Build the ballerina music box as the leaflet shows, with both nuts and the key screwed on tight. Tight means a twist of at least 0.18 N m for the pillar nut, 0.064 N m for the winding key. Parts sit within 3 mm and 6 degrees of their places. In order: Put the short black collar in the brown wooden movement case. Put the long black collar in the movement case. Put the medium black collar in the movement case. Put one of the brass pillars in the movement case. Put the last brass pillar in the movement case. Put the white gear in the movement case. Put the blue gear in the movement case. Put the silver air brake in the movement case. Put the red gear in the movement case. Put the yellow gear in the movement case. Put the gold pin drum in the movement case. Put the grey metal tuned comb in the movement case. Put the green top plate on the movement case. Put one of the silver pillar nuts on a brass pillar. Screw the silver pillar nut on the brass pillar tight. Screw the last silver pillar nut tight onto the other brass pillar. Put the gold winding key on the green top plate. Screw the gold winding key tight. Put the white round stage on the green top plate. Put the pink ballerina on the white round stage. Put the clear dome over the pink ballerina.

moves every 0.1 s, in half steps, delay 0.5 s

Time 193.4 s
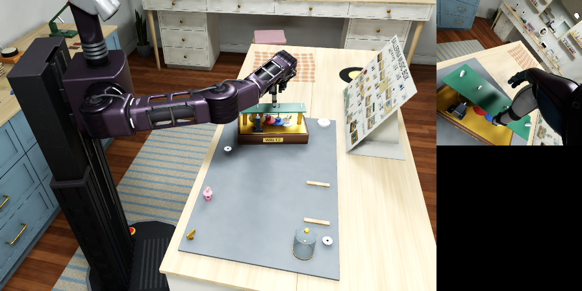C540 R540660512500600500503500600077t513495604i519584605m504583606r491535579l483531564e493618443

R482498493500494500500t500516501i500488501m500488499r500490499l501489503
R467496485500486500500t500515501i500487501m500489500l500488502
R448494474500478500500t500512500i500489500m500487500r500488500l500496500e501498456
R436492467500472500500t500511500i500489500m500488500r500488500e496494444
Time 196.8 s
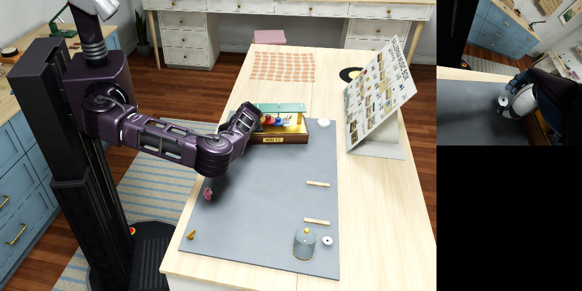C540 R498694488500600500440500580038t513514604i518564606m503564605r489565602l477566592e487637414

R496502502t500505500i500494500m500495500r500495500l500496500
hold
Rt500505500i500494500m500495500r500495500l500496500
Rt500504500i500494500m500495500r500495500l500496500
Rt500504500i500493500m500495500r500495500l500496500
Rt500504500i500493500m500495500r500495500l500495500
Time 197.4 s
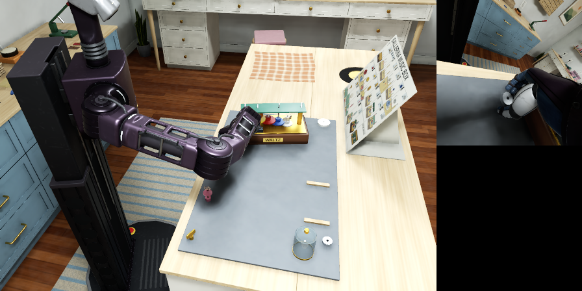C540 R499696488500600500440500580037t513515604i518564606m503564605r489565602l477566592e487638415

Rt500505500i500493499m500495500r500495500l500495500
Rt500503499i500496499m500499500r500493500l500492500
Rt500509497i499495498m500499499
Rt501515495i499493497m500498498
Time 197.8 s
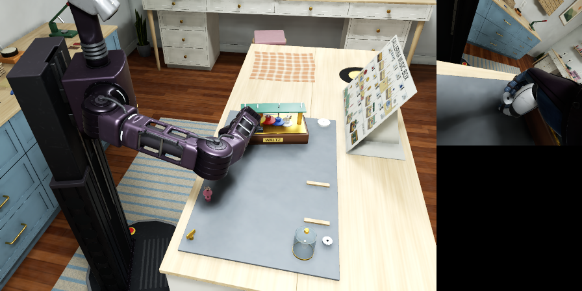C540 R498696488500600500440500580024t513521605i518556606m503557605r489558602l477560592e487638415

Rt501511497i499494498
Rt501509498
hold
hold
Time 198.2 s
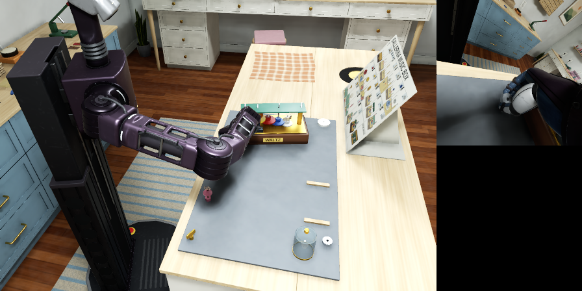C540 R498696488500600500440500580020t513521605i518552606m503555606r489550602l477552592e487638415

R498480504
R498456502
R496428502e501460486
R496410502e501450486
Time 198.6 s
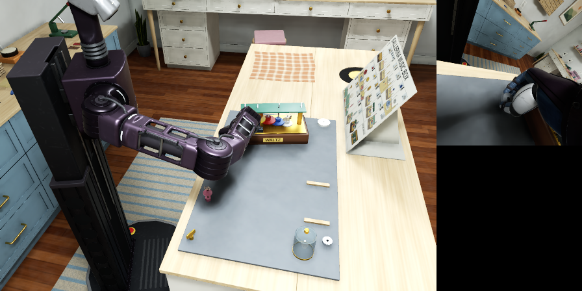C540 R499696488500600500440500580018t513523604i517553606m503555605r490548602l477550592e487638414

R496398504e499448486
R499396508500502500500e501450492
R514416529500510502500t500510498i500493498m500496499e505456512
R530440554500520502500t500512497i500492497e511470535
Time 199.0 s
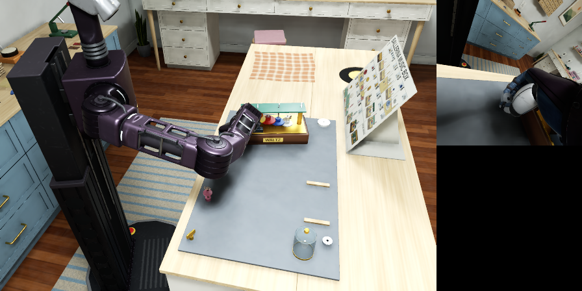C540 R499690488500600500440500580018t513523604i517553606m503555605r490548602l477550592e487634413

R546460576500528500500t500510497i500493498
R552470584500532500500
R548468582500534500500t501511497
R541468569500530498500t501512497i499492498
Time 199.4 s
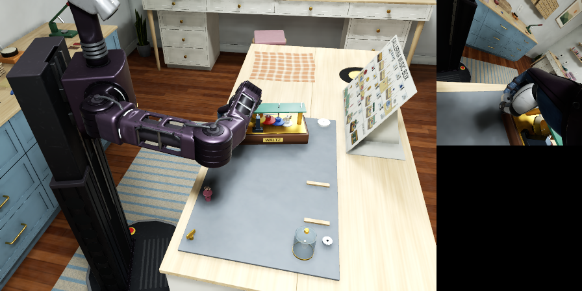C540 R499669489500600500441500581018t513523604i517553606m503555605r490548602l477550592e488623414

R525492544500518498500t501513496i499492497m501495498
R508518521t501514496i499490497m501494498r500499500l500499500
R500522506500502498500t501511497i500491497
R498512502t501509498i500493498m500495499r500499500l500499500
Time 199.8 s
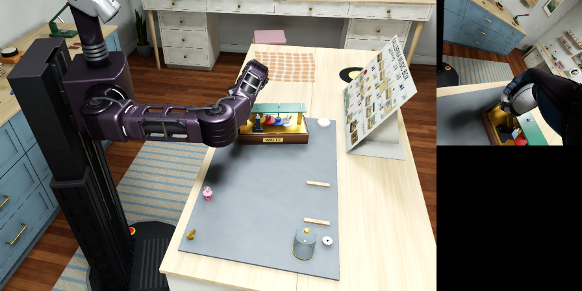C540 R509661504499600500459499591018t512524604i518552606m503555605r490548602l477550592e492618428

hold
hold
hold
hold
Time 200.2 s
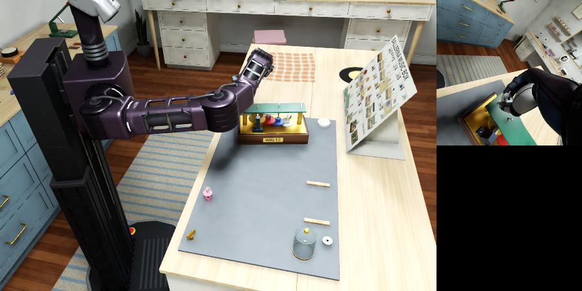C540 R514660512499600500469500595017t512524604i518552606m503555605r490548602l477549592e492618434

hold
hold
hold
hold
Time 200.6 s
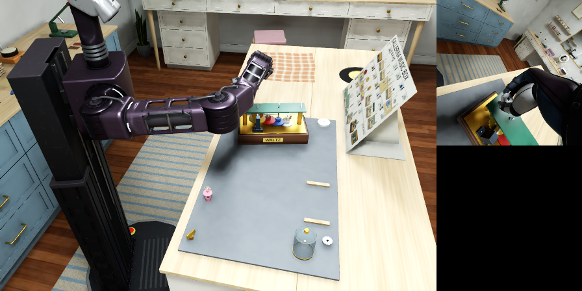C540 R514660512500600500469500595018t513523604i518552605m503555606r490547602l477549592e492618434

R496504504
R496508504
R496510504
R496512502
R496514502
R496514502
R496514502
R496512502
R496512502
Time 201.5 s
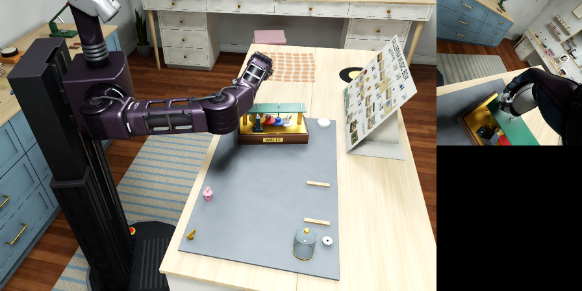C540 R514662512500600500469500595018t513523604i518552605m503555606r490547602l477549592e492619434

R496512502
R496510502
hold
Rt501512497m501495498
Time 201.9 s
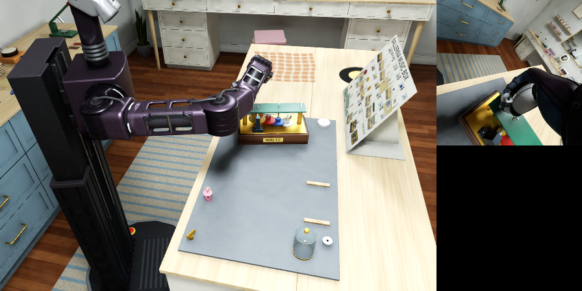C540 R514664512500600500469500595018t513523604i518551605m503554605r490547602l477549592e493620434

Rt502514496i499494498
Rt502515496i499493498
hold
Rm500494498
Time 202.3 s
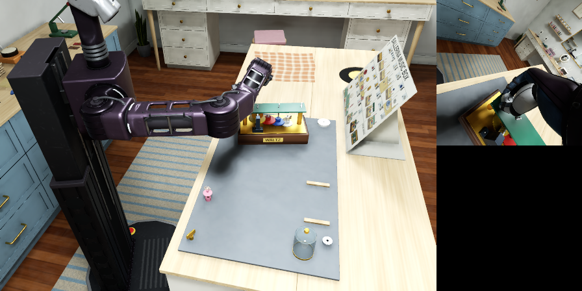C540 R514666512500600500469500595017t513523604i518551605m504554605r490547602l477549592e493621433

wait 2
Rt501508498i500496499m500497499
Rt500501500i500499500m500499500
Rt500498500i500502500m500502500r500502500l500502500
Rt500496500i500504500m500504500r500505500l500505500
Rt500494500i500510500m500507500r500510500l500509500
Rm500505500l500508500
Rt500499500i500505500m500502500r500509500l500508500
Rl500506500
R498500504r500503500
R502498506
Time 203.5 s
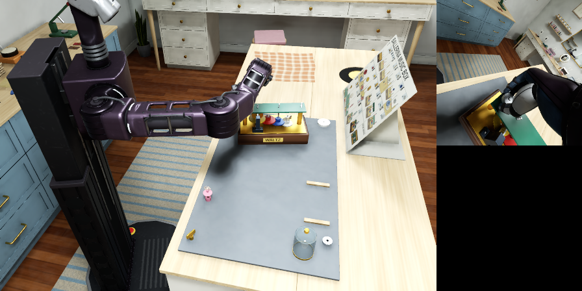C540 R514666512500600500469500595026t513519604i518556606m503559605r489552602l477554592e493621433

R497498510
R483498513
R473500516
R472500520
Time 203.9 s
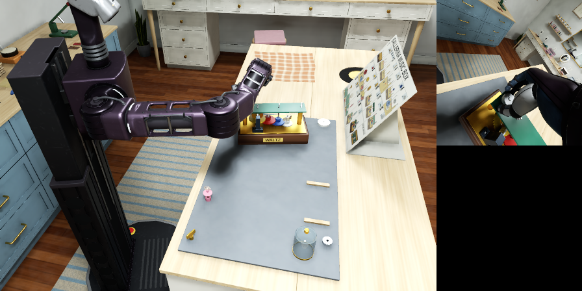C540 R514666512500600500469500595031t513518604i518561606m503561605r489561602l477562592e493621434

R480502525t501504500
R490502527t500505500
R500502528t498506499
R510502525t497507499
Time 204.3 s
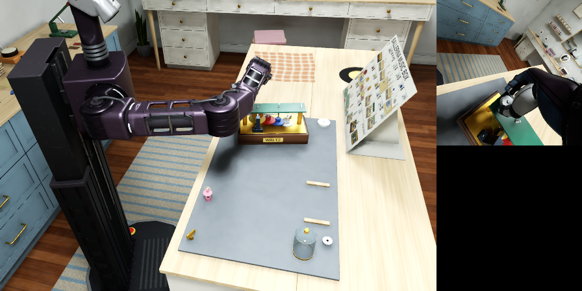C540 R512666514500600500469500595034t512514605i518561606m503561605r489561602l477563592e493621435

R519502519t495505499
R523504508t493502500
R524504496t493499500e500506498
R519502487t496496500e499502488
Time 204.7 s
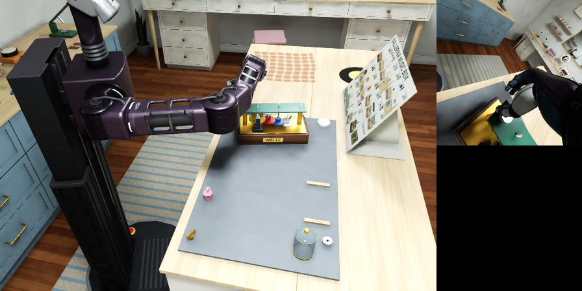C540 R510666518500600500469500595033t517516605i518561606m503561605r489561602l477563592e493621438

R513502481t497493501
R504504476t500492501
R494502475t502492501
R482502479t504492501
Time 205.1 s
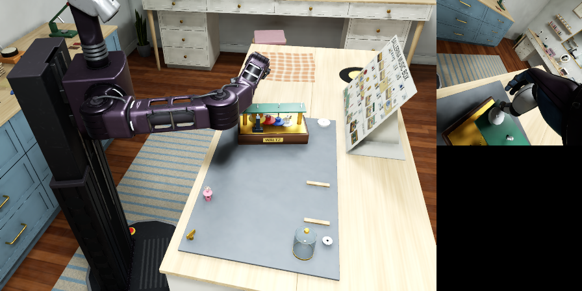C540 R515666521500600500469500595023t512526603i518561606m503561605r489561602l477563592e493622442

R475502484t506493501
R470502494t508496501
R469500506t507500501
R475502516t504502500
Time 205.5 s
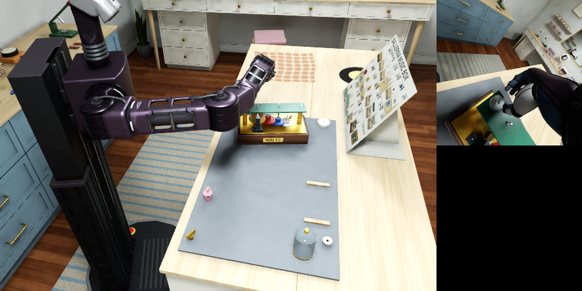C540 R517666516500600500469500595028t507520604i518561606m503561605r489561602l477563592e493621439

R484502523t500504500
R490502525t498505500
R500502526
R508502523t497504500
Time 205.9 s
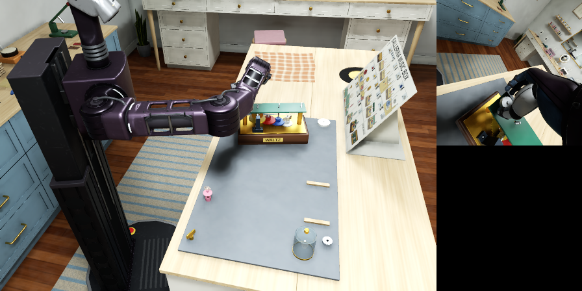C540 R512666514500600500469500595036t514513605i518561606m503561605r489561602l477563592e493621435

R517502517t494504499
R525502510t492503499
R526504498t491499499
R521504486t493496500
